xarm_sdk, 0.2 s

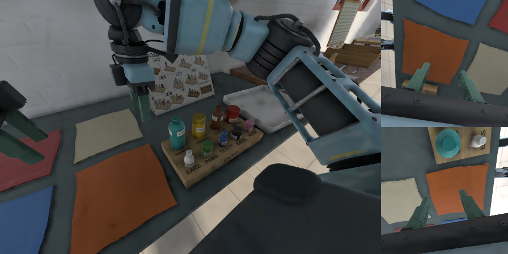R 526 -107 210, 0 10 -99, -100 1 0, 58. L 526 104 211, 0 -9 -100, 100 1 0, 58. Base. Head -35 41. Camera 217 -48 403, 61 -44 -66, -58 -81 0
right.set_servo_cartesian([526.0, -107.0, 210.2, 179.8, 6.0, -90.5])
right.set_gripper_position(451)
left.set_servo_cartesian([525.9, 104.2, 211.2, 179.9, 5.4, 90.4])
left.set_gripper_position(449)
base.move(0.0, 0.0, 0.0)
head.move(-35.5, 41.3)

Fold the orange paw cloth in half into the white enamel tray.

right.set_servo_cartesian([525.8, -107.3, 210.2, 179.8, 6.0, -90.5])
left.set_servo_cartesian([525.5, 103.6, 211.4, 179.9, 5.4, 90.4])
base.move(5.0, 11.2, -0.9)
head.move(-35.4, 41.3)
